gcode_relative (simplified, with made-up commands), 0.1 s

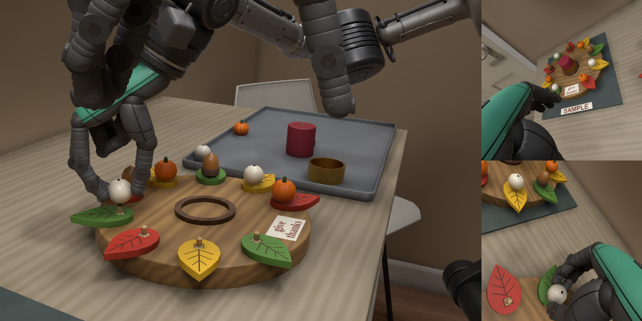R 571 14 66, -12 -1 -99, 99 11 -12, 20, tips 15 29 125, 24 64 125, 6 63 125, -10 43 56, -22 42 51. L 440 270 232, 0 0 -100, -100 0 0, 96, tips 15 12 123, 21 -106 124, 4 -106 125, -13 -107 122, -28 -104 102. Base. Camera 416 530 282, 4 -95 -32, -100 -7 6

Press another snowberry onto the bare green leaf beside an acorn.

T1 G91 G1 X0.1 Y0.0 Z-1.7 A1.0 B-2.0 C0.0 S5.1
